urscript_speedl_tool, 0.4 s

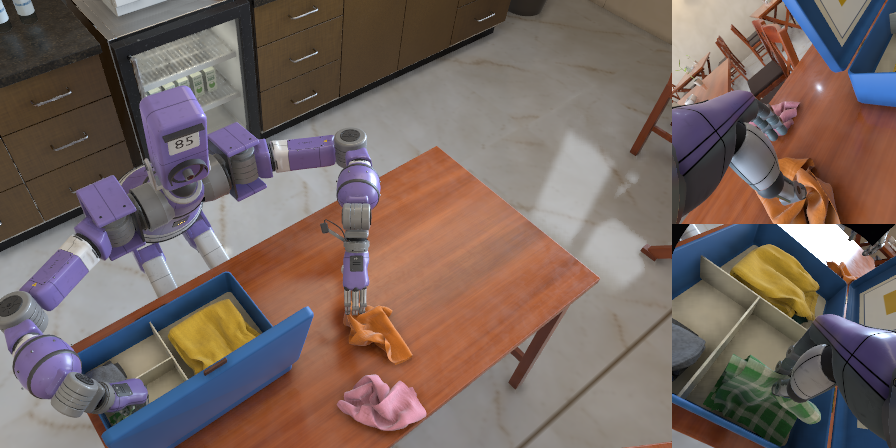R -433 1377 578, -11 99 -8, 79 14 60, 0, tips 14 37 125, 22 49 125, 3 48 126, -12 46 122. L 80 1343 873, 0 100 -9, -4 9 100, 68, tips 15 -5 124, 21 -88 125, 4 -88 125, -13 -89 121. Base. Camera 1486, 3 77 64, 100 -3 0

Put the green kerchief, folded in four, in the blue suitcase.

speedl(in_tool([0.000, 0.066, 0.025, 0.03, 0.01, 0.00]), a=5) # right
rq_move(255) # right
set_thumb([0.000, 0.000, 0.000]) # right
set_index([0.000, 0.000, 0.000]) # right
set_middle([0.000, 0.000, 0.000]) # right
set_ring([0.000, 0.000, 0.000]) # right
speedl(in_tool([0.000, 0.000, 0.000, 0.00, 0.00, 0.00]), a=5) # left
rq_move(76) # left
set_thumb([0.000, 0.000, 0.000]) # left
set_index([0.000, 0.000, 0.000]) # left
set_middle([0.000, 0.000, 0.000]) # left
set_ring([0.000, 0.000, 0.000]) # left
set_base([0.000, 0.000, 0.000])
